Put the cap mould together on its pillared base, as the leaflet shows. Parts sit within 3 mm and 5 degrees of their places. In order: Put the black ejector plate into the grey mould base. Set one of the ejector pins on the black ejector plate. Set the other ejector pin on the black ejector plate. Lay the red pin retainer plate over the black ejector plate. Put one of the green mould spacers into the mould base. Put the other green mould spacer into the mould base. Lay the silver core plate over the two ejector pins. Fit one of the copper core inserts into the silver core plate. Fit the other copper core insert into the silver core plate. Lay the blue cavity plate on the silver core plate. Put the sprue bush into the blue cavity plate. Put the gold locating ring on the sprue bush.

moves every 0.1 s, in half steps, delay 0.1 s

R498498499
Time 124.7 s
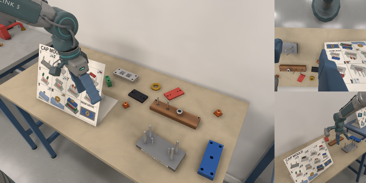C544 R443624380500600500435500576090e388505324

B504498500
B514495500
B527490500
B539485500
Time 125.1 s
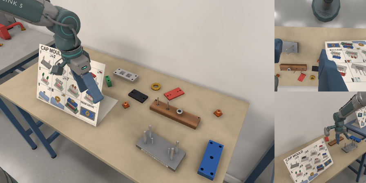C544 R446624382501600500435500576090e391505325

B548481500
B554479499
B555478499
B554479500
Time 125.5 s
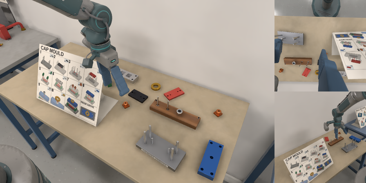C544 R469624390500600500435500576090e411506333

B549481500
B540484499
B528489499
B514494500
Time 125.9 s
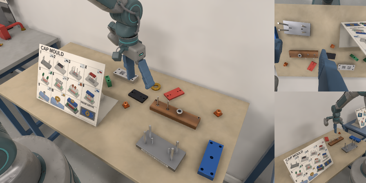C544 R489624396500600500435500576090e432505339

hold
hold
hold
hold
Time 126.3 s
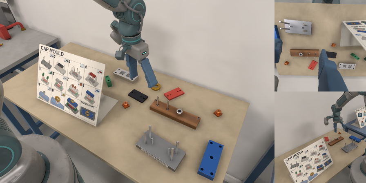C544 R490624396500600500435500576090e435505340

hold
hold
hold
R498500499
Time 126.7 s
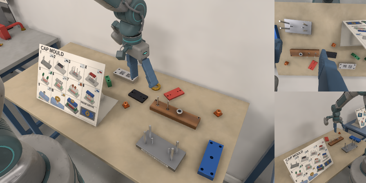C544 R491624397500600500435500576090e436505341

R498510499e505514504
R498526499e503530503
R498540499e505542504
R498546499e506546505
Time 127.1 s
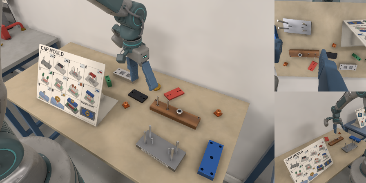C544 R491629397500600500435500576090e436508341

R500546497e506546505
R498538496e503544503
R497524497e497538497
hold
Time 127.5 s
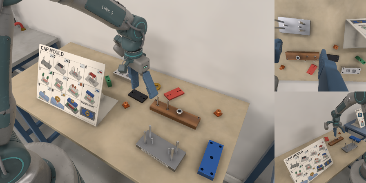C544 R491638397500600500435500576090e436518341

hold
hold
hold
hold
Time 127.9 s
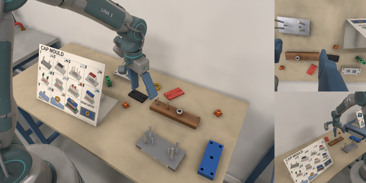C544 R491639397500600500435500576090e436520341

R500512513500514500478
R501526530502526501500
R502538540502534501500
R503540541503538502500
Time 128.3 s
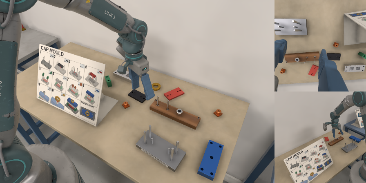C544 R491643401499600500446499584072e438522344

R503538541504538500500
R502538541504538500500
R502538542504538500500
R503540543504538499500
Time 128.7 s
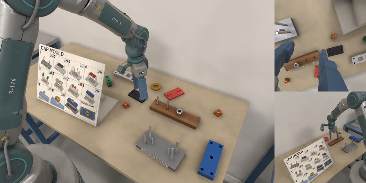C544 R492652411499600503473497596068e443527352

R502540544504538499500
R502540541504538501500
R503538540504536500500
R504538542504536498500
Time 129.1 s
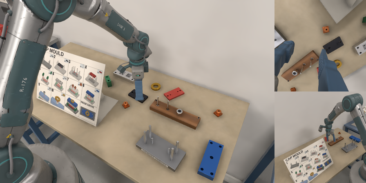C544 R493661421499600505502495600068e447534360

R503538542504538498500
R504540542504538497500
R504540542504538499500
R503538543504538499500
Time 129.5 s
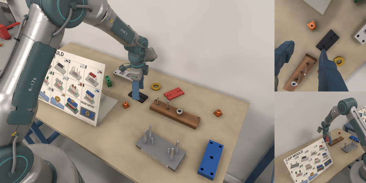C544 R494671430502600506530493595068e449541368

R504538542504538499500
R504538540504536498500
R503534537503534498500
R503528532503528498500
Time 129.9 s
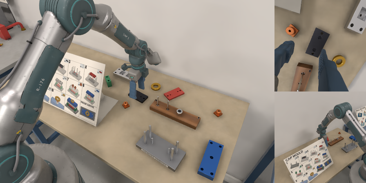C544 R495680440504600507556491582068e451550376

R502516516503516498500
hold
R499496496
R497496497500500500500
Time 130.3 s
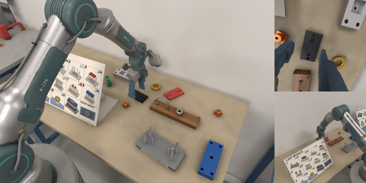C544 R495683444506599508564490576068e452554379

R499498499
hold
hold
hold
R500494494
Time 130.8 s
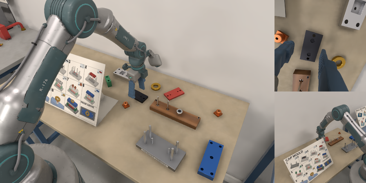C544 R495683444506599508564490576068e452554379

hold
hold
R500496497
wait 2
R496506501
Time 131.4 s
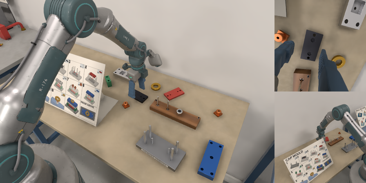C544 R495682443506599508564490576068e452554379

R493516504
R494526503500502500500
R497528500
R499526499
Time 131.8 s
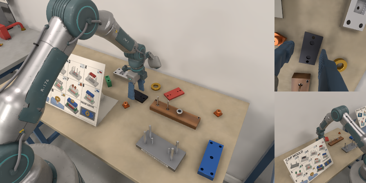C544 R494687444506600508565490575068e452556381

R499516499
R497508494
R496502493
R497500494
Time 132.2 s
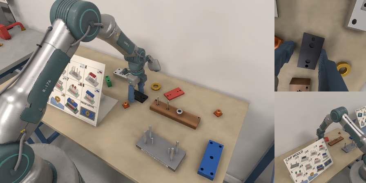C544 R494691444506600508565490575068e453559382

hold
hold
R499498496500500500460
R500498497500500500460
R500498497500500500460
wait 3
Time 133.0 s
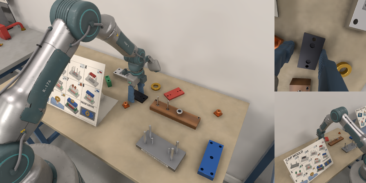C544 R494691444506600508565490575068e453559382

R499496499500500500460
R499496499501500499490
R499496499501500499490
R500496497500500500490
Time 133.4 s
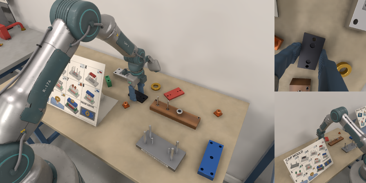C544 R494691444507599508565490575051e452559382

hold
R500496497
hold
hold
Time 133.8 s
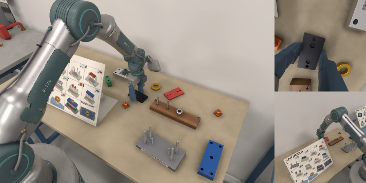C544 R494691444507599508565490575051e453559382

hold
R500486497
R500474494
R505458476
R511448454
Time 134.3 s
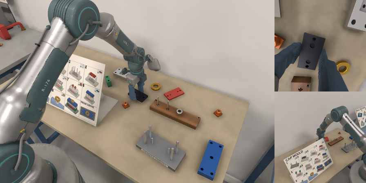C544 R494688443507599508565489575051e452557381

R519442427
R523446409
R525452401499498501500
R523456400
